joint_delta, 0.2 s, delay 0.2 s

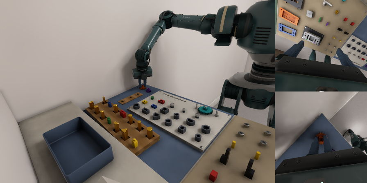R joints 44 104 -76 102 -97 70 -43, 226 -603 25, -20 -19 -96, -72 70 2, 17. L joints 107 22 -90 74 -77 100 -126, 523 98 271, 0 0 -100, 0 -100 0, 110. Torso joints 412. Base. Camera 959 -111 420, -72 -53 -44, -56 83 -8

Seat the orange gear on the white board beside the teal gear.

R510524529520515536492492 L500501500501500500500500 B500500500
